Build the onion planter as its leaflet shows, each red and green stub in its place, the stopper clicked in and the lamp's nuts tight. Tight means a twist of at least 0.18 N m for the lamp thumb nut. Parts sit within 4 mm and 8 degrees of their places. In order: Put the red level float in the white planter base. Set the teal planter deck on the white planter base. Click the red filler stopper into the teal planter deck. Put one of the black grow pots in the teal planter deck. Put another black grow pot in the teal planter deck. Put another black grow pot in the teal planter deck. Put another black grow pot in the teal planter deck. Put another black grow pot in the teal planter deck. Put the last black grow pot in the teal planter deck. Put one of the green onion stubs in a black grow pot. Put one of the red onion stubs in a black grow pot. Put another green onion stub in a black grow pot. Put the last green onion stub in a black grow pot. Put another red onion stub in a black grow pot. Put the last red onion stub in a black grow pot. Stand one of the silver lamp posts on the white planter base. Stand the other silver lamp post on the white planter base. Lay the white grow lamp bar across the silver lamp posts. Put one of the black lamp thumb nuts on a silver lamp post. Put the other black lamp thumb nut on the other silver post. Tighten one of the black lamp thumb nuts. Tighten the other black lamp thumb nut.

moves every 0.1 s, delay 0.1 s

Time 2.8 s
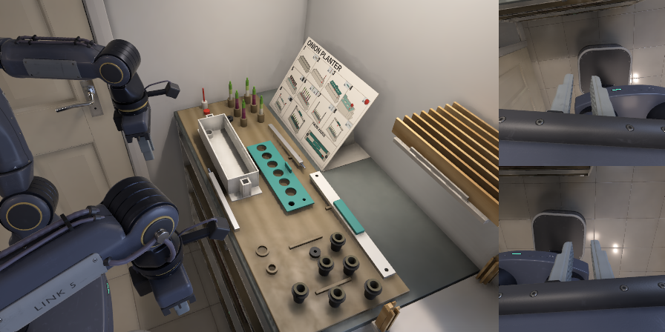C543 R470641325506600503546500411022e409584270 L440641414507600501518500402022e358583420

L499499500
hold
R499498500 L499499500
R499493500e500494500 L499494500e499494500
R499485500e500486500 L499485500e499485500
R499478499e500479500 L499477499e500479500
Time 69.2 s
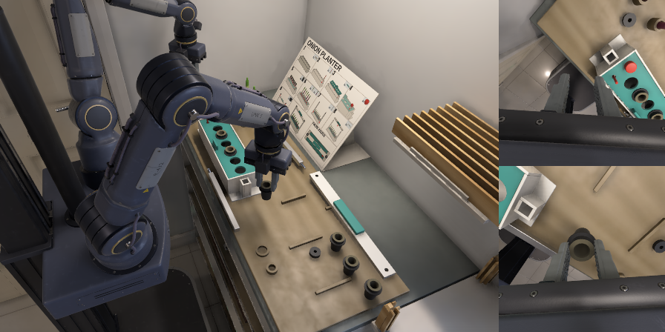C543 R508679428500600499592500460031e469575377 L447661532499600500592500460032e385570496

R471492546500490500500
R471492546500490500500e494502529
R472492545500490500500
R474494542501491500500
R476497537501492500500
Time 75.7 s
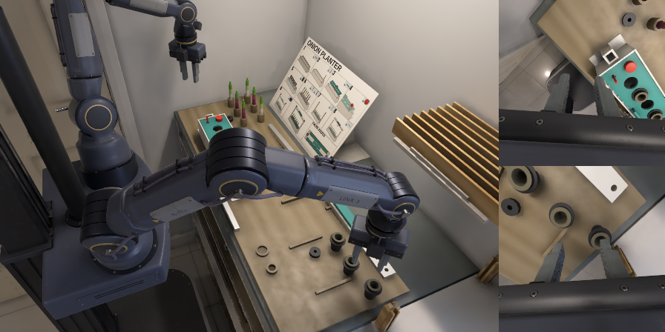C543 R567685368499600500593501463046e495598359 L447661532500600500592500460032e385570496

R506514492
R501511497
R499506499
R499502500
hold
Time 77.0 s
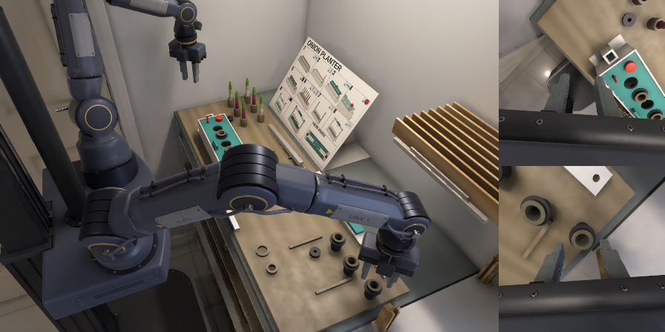C543 R571691363500600500593500462046e498603358 L447661532499600500592500460032e385570496

R500506500
R500512500
R499515500
R499512499
R499508499
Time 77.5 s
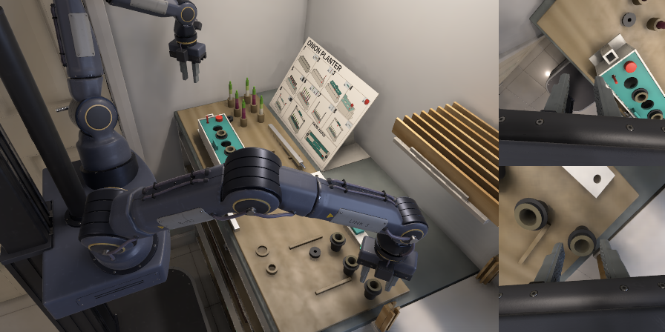C543 R571696363500600500593500462046e499605358 L448661532499600500592500460032e385570496

R499506499
R499503500
R499501500
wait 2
R499499500500500500460
R499499500500500500460
R499499500500500500460
hold
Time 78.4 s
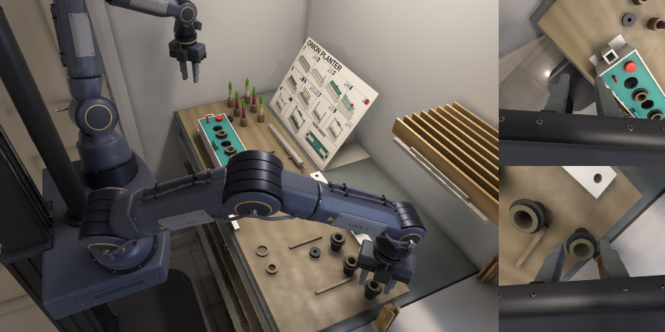C543 R571698363500600500593500462046e500607358 L447661532499600500592500460032e385570496

hold
R499499500500500500466
hold
hold
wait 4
R499489499
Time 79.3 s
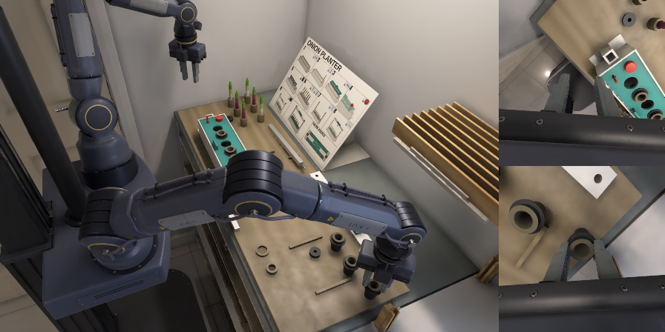C543 R571698363500600500593500462031e500607358 L447661532499600500592500460032e385570496

R498476500
R495461505
R489454511500498500500
R480456521500496500500
R472465529500495500500
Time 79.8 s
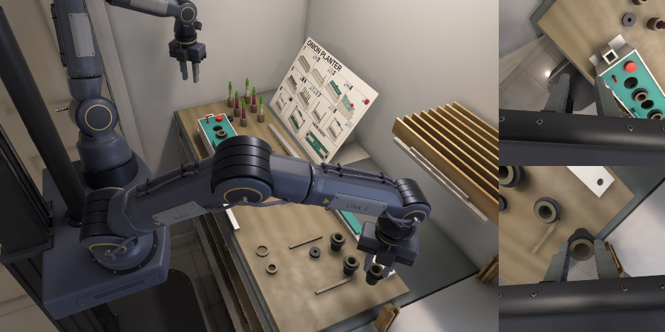C543 R569682366500600500593500464031e495600358 L447661532499600500592500460032e385570496

R466479536500494501500
R462488541500494501500
R460496542500493501500
R460498543500493500500
R461499542500493500500
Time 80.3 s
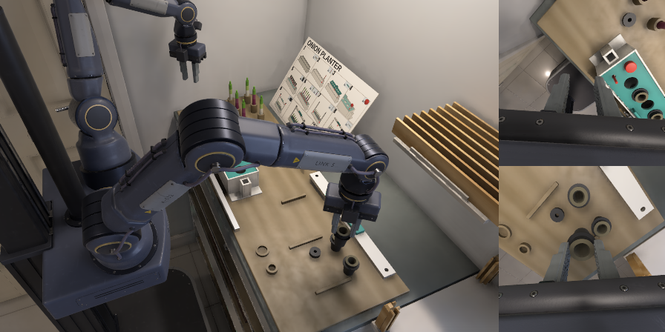C543 R551674386500600500597500474031e484586362 L447661532499600500592500460032e385570496

R461499541500493500500
R461500542500493500500
R461499542500493500500
R461499542500493501500
R461499541500494501500
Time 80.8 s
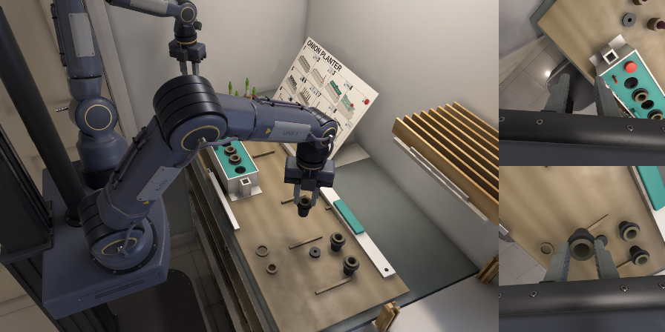C543 R531674409501600499599499487031e476579367 L447661532499600500592500460032e385570496

R460500542501493500500
R460500542501493500500
R461499541500493500500
R461499543500493500500
R461499542500493500500
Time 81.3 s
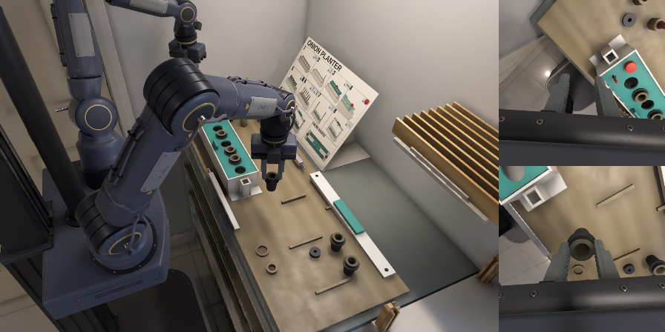C543 R511674431501600499600499499031e472576375 L447661532499600500592500460032e385570496

R461499542501493501500
R463500539501494501500
R466501535500494500500
R476506525500496500500
R485510515501497500500
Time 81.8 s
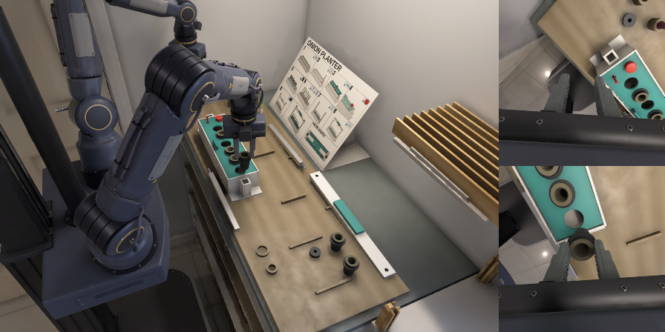C543 R493675452500600499599500511031e470577387 L447661532499600500592500460032e386570496

R494511505
R497509500
R500504499
R500501499
hold
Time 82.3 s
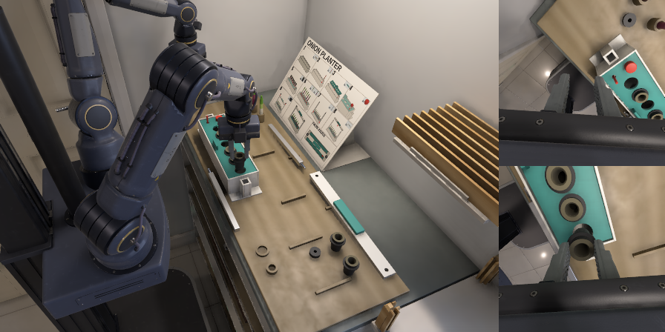C543 R490679455500600500599500512031e470578392 L447661532500600500592500460032e386570496

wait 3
R500499498
hold
hold
R499500498
hold
hold
R500506499
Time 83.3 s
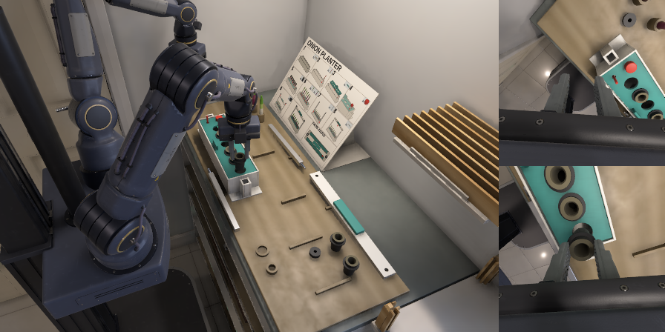C543 R491679454500600500599500512031e470578391 L447661532500600500592500460032e386570496

R500514499
R499518499
R499519499
R500515499500500499500
R500512499
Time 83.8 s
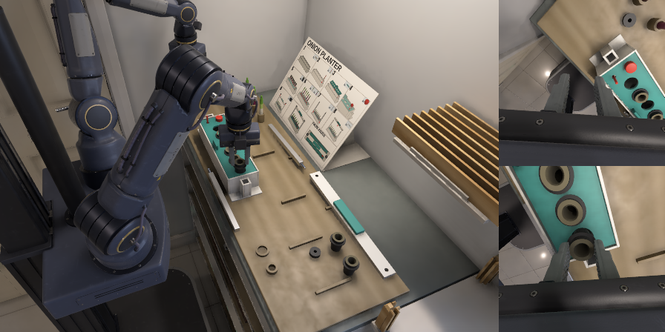C543 R491686455500600500599500512031e472580394 L447661532500600500592500460032e386570496

R499508499
R499506499
R499503499
hold
hold
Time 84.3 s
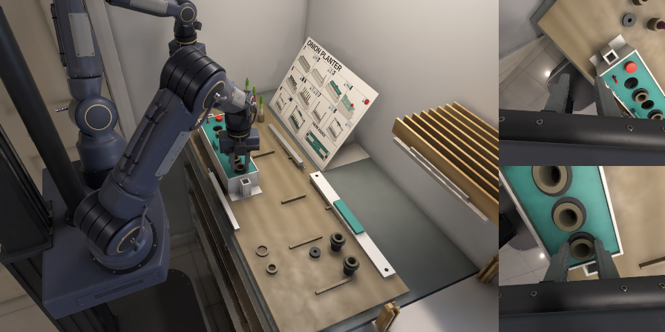C543 R491691455501600500599499512031e473582397 L447661532500600500592500460032e385570496

R499501498500500500514
R499501498500500500507
hold
R500500499
hold
hold
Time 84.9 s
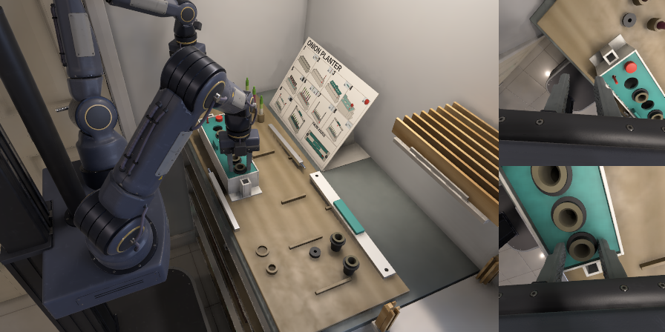C543 R491691454501600499599499512038e473582397 L447661532499600500592500460032e386570496

R499493499
R499484499
R502478496
R507479491500501500500
R517484482500502500500
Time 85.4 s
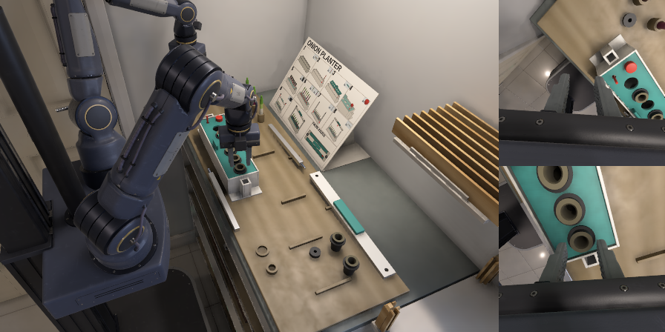C543 R491685454501600500599499512038e472580394 L447661532500600500592500460032e385570496

R526493472500503500500
R532500464500503500508
R535501461500503500500
R536501461500504500500
R537501460500504500500
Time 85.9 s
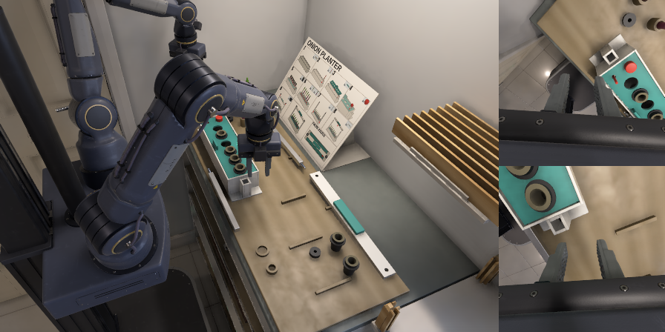C543 R506682438501600500600500507038e474579383 L447661532500600500592500460032e386570496

R536501460500504500500
R536501461500504500500
R537501460500504500500
R536501461500503500500
R537501460500504500500
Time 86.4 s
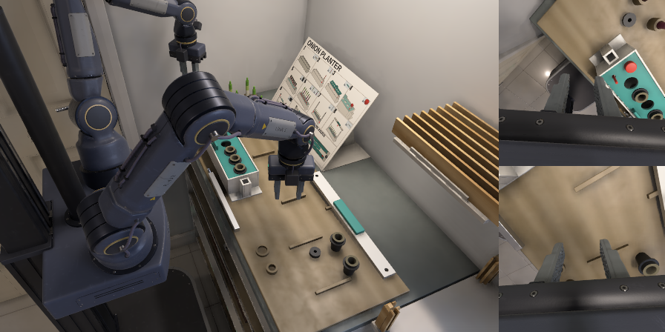C543 R526683417500600500600500500046e478581373 L447661532500600500592500460032e385570496

R537501460500504499500
R537501460500504499500
R536501461500504500500
R537501460500504500500
R537501460500504500500
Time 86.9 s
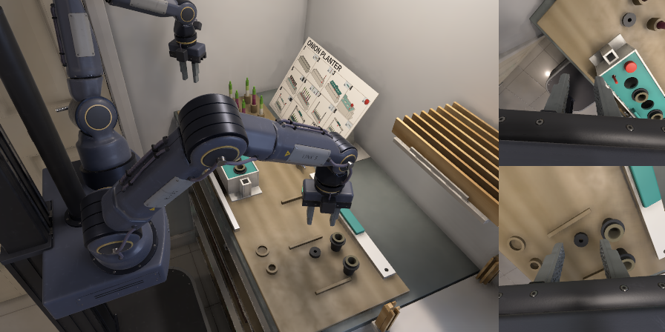C543 R545684396500600500600500492046e484586365 L447661532500600500592500460032e385570496

R533502463500503500500
R530504467500503499500
R523507475
R513512485
R506513493500501500500
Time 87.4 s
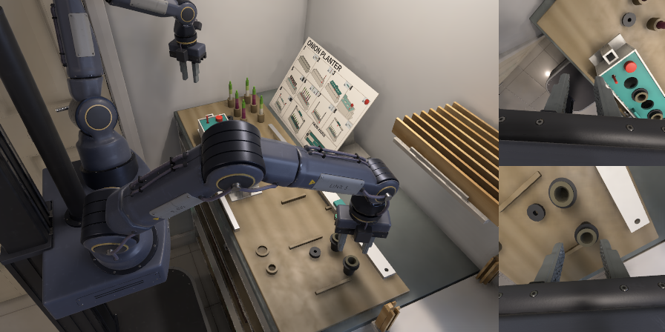C543 R561687380500600500599500488046e491594360 L447661532500600500592500460032e385570496

R501511498
R500506499
hold
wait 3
R499499501
hold
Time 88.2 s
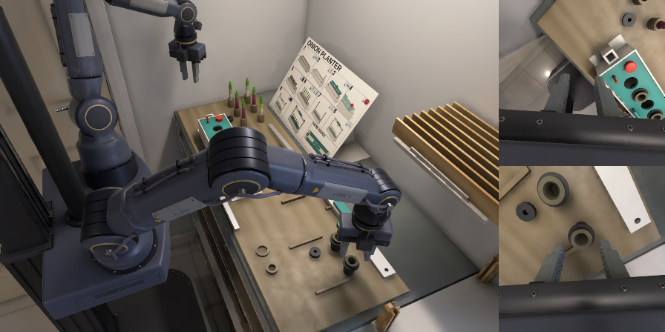C543 R562691379500600500599500487046e494597360 L447661532499600500592500460032e385570496

R498499501
hold
R499499500
hold
R499501500
R499507500499500499500
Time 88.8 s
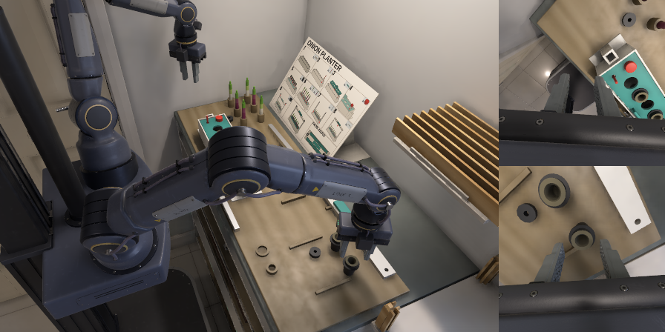C543 R561691379500600500599500487046e494597360 L447661532499600500592500460032e385570496

R499513499
R499513499
R500511499
R499509500
R499507500
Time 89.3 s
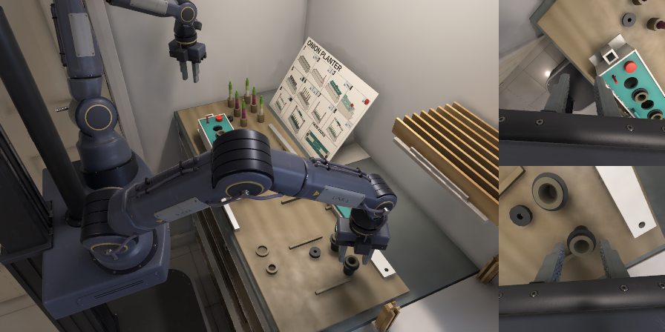C543 R562696379500600499599499487046e495599361 L447661532499600500592500460032e385570496

hold
hold
hold
R499499500500499500460
R499499500500499500460
R499499500500500500460
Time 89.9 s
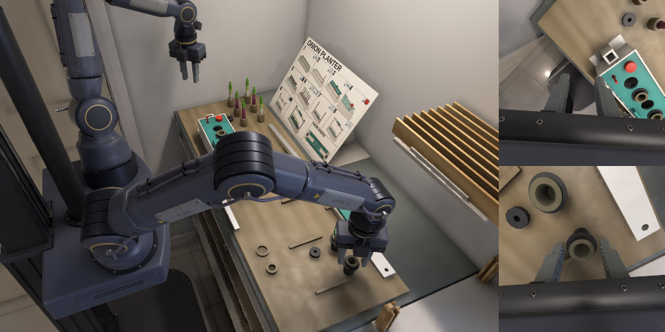C543 R561698379500600499599499487046e496600361 L447661532499600500592500460032e385570496

hold
R499499499500500500460
R499500499500500500469
hold
hold
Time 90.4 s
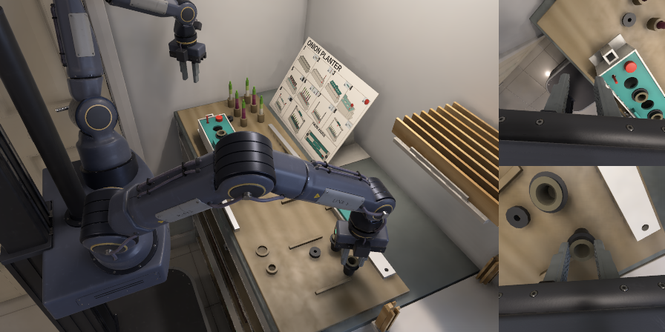C543 R561698379500600499599500487030e496600361 L447661532499600500592500460032e385570496

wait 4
R499489500
R498477501
R496461505
R490454511500498500500
R482456521500496500500
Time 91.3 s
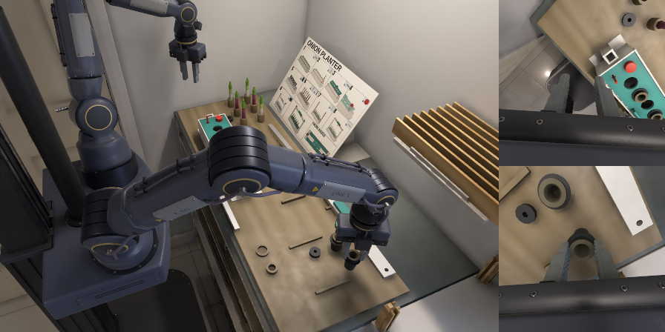C543 R561690380500600499599500487030e493596361 L448661532499600500592500460032e385570496

R474465531500495500500
R468479538500495500500
R464489543500495500500
R464496543500494501500
R464498544500493501500
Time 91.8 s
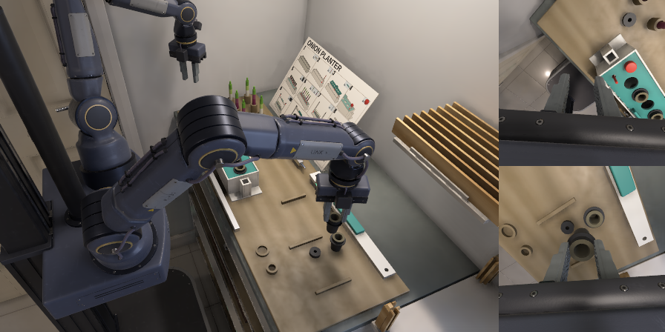C543 R548675397501600499600499496030e483585364 L447661532499600500592500460032e385570496

R464500544501494500500
R464500543501494500500
R463499544500494500500
R463499544500494500500
R463499544500494500500
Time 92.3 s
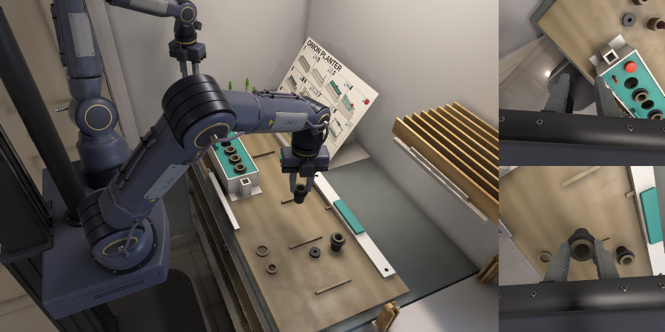C543 R529674420501600499600499507030e478580372 L447661532499600500592500460032e385570496

R463500543500494501500
R463500544500493501500
R464500544501493500500
R464499543501494500500
R464499543500494500500
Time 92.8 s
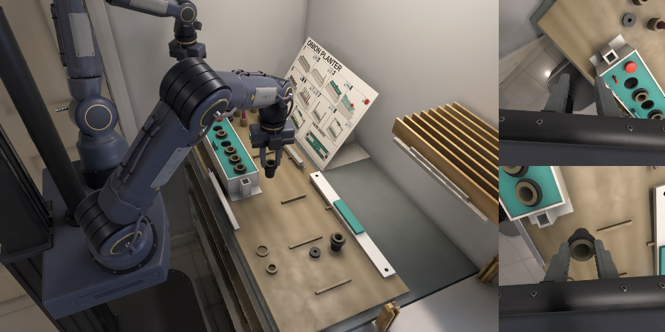C543 R511675444501600499598500519030e476580384 L447661532499600500592500460032e385570496

R463499544500494500500
R463499544501494500500
R464499543501494500500
R464499543500494500500
R466500541500494500500
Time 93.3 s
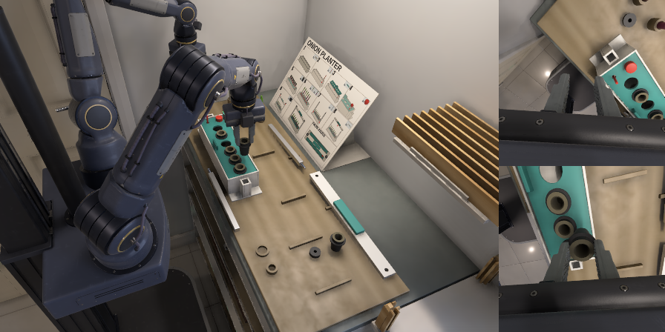C543 R492674468501600500596500529030e472582399 L447661532499600500592500460032e385570496

R469501536501494500500
R477506527501496500500
R486510515501498500500
R494511506
R498508501
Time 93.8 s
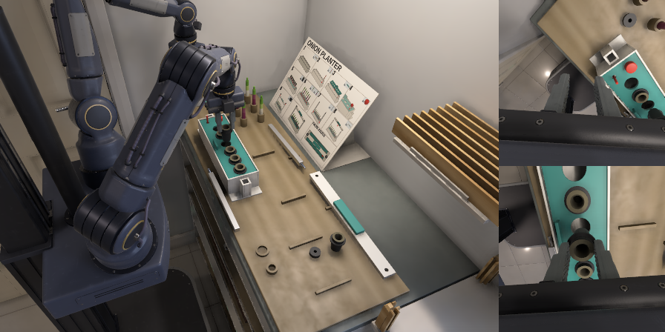C543 R479677485501600499593500537030e469587413 L447661532500600500592500460032e385570496

R499505499
hold
hold
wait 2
R500499498
R500499497
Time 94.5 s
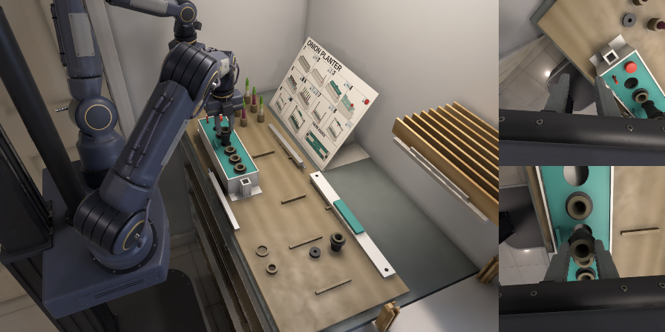C543 R478679485501600500593499537030e469588414 L447661532500600500592500460032e385570496

hold
R500499498
hold
hold
R499507499
R499514499499500500500
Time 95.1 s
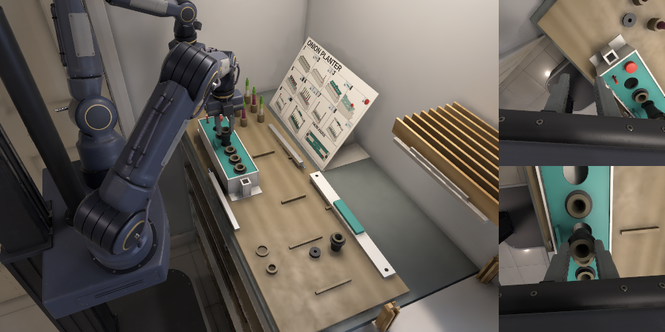C543 R478679485501600500593499537030e469588414 L447661532500600500592500460032e385570496

R499519499
R500518499
R500515498
R499512498
R499509499
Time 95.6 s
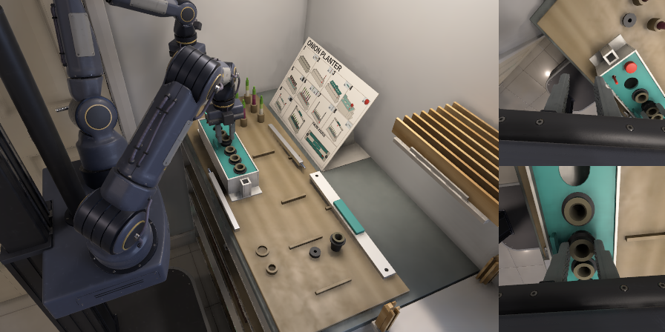C543 R478688485501600499593500537030e470591417 L447661532500600500592500460032e385570496

R499506499
R500503499
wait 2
R500500498500500500515
R500500498500500500508
hold
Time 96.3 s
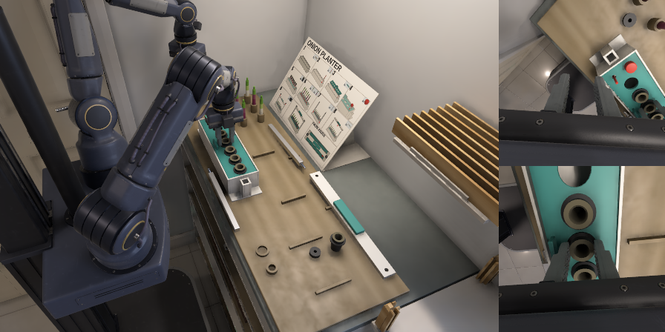C543 R478691485501600499593500537030e470592418 L447661532500600500592500460032e386570496

hold
R499500499
hold
R499494499 L497496498
R500484499 L493492496
R502478496 L484491492
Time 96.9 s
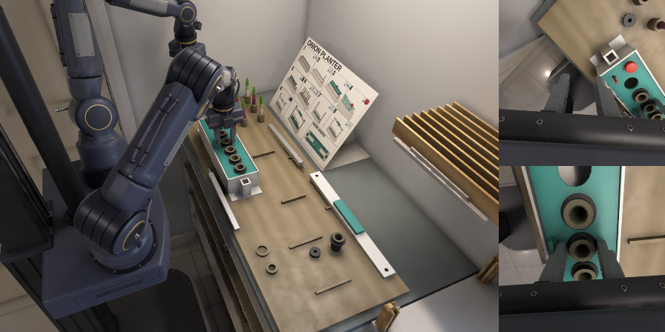C543 R478691485501600499593500537038e470592418 L447661532500600500592500460032e385570496

R507478489500501500500 L473494487
R516484480500503500500 L469499486
R526493470500505500500 L474502488
R533499463500506500508 L484504492
R536501459500507500500 L492505495
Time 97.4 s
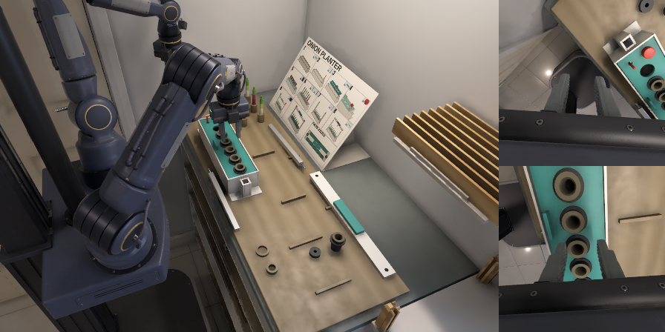C543 R485682478501600499594500534038e472587410 L435659527500600500592500460032e375569489

R536501459500507500500 L497505498
R537501457500507500500
R535500458500507500500
R536500457500507500500
R537501457500507500500
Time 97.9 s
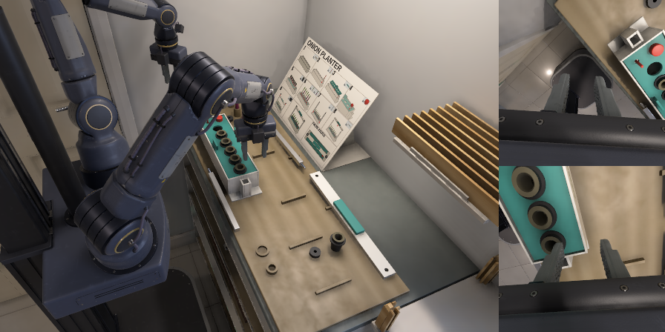C543 R503683457500600499598500522046e477584394 L433661527500600500592500460032e374568488

R536501459500507500500
R536501458500507500500
R536500458500507500500
R537500458500507499500
R537500458500507499500
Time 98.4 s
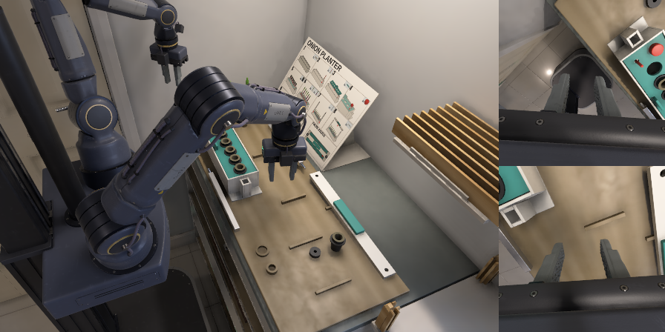C543 R522684435500600500600500509046e482584382 L433661526500600500592500460032e374568488

R536501458500507500500
R536501459500507500500
R536501459500507500500
R536501458500507500500
R535502460500506500500
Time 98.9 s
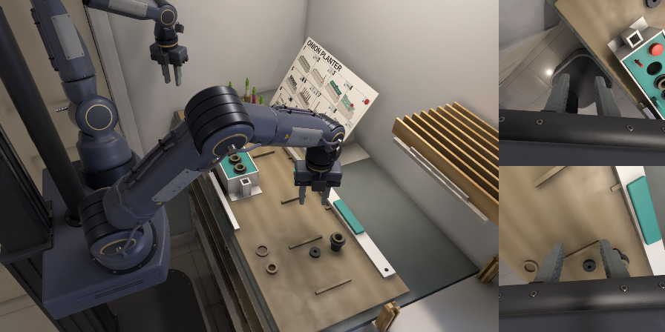C543 R542684413500600500600500496046e486588372 L433661526500600500592500460032e374568488

R531503464500506499500
R524507472500505499500
R513512484500503500500
R506514493
R502511497
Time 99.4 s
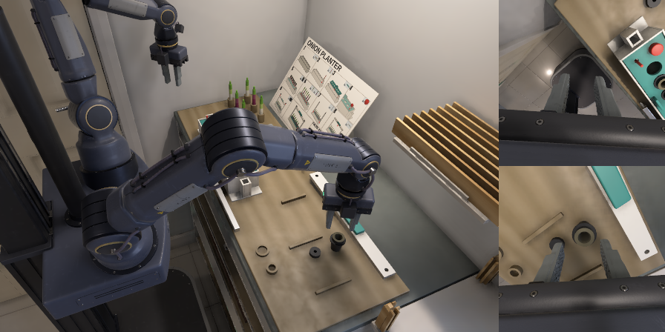C543 R556688397500600500599500487046e492594367 L433661526500600500592500460032e374568488

R500506499
hold
hold
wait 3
R498499500
hold
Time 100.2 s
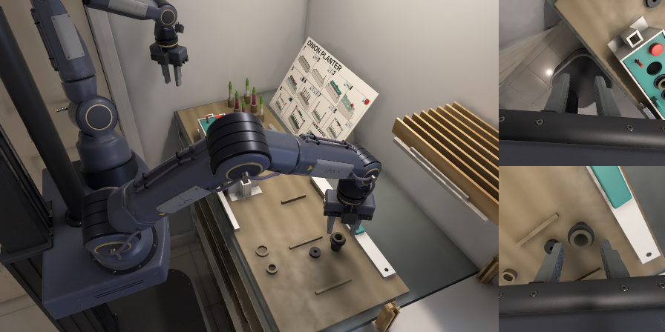C543 R556691397500600500599500487046e493595368 L433661526499600500592500460032e374568488

hold
hold
R499506500
R499513500500499499500
R499515500
R499512500
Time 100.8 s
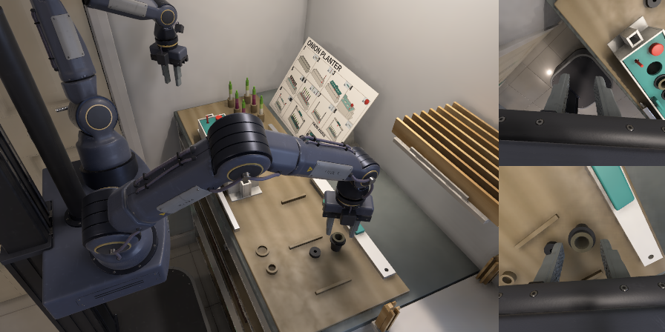C543 R556694397500600500599500487046e494596368 L433661526499600500592500460032e374568488

R499509500
R499506499
R499503499
hold
hold
